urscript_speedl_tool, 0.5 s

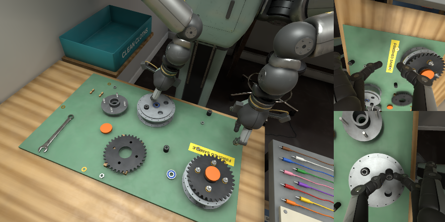R 7 542 543, -26 96 14, 26 -7 96, 13, tips 0 -16 144, 23 87 141, 0 15 146, -23 78 145. L 273 481 332, 0 100 1, -26 1 -97, 32, tips 0 26 145, 23 -103 129, 0 -24 146, -23 -100 132. Base. Camera 626, 8 76 65, 99 -10 0

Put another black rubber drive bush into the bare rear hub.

speedl(in_tool([0.014, 0.003, 0.007, 0.11, -0.57, -0.01]), a=5) # right
rq_move(255) # right
set_thumb([0.000, 0.000, 0.000]) # right
set_index([0.000, 0.000, 0.000]) # right
set_middle([0.000, 0.000, 0.000]) # right
set_ring([0.000, 0.000, 0.000]) # right
speedl(in_tool([-0.001, 0.000, 0.000, 0.00, 0.00, 0.00]), a=5) # left
rq_move(191) # left
set_thumb([0.000, 0.000, 0.000]) # left
set_index([0.000, 0.000, 0.000]) # left
set_middle([0.000, 0.000, 0.000]) # left
set_ring([0.000, 0.000, 0.000]) # left
set_base([0.000, 0.000, 0.000])
